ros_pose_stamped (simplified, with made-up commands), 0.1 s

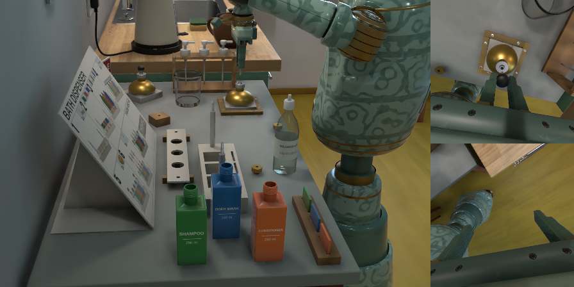R 215 -410 262, 1 0 -100, 0 -100 0, 110. L 387 -46 151, 0 0 -100, 35 -94 0, 20. Base. Camera 106 1564 651, 20 -88 -43, -97 -22 1
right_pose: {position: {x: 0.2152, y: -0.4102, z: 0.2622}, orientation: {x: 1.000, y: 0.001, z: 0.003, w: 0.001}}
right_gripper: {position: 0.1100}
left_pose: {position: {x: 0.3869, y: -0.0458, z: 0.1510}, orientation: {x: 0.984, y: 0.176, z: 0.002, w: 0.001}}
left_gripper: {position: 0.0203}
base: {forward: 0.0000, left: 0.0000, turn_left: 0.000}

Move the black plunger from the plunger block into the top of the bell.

right_pose: {position: {x: 0.2152, y: -0.4100, z: 0.2622}, orientation: {x: 1.000, y: 0.000, z: 0.003, w: 0.001}}
left_pose: {position: {x: 0.3871, y: -0.0450, z: 0.1456}, orientation: {x: 0.984, y: 0.176, z: 0.002, w: 0.002}}
left_gripper: {position: 0.0000}
base: {forward: 0.0000, left: 0.0001, turn_left: 0.000}
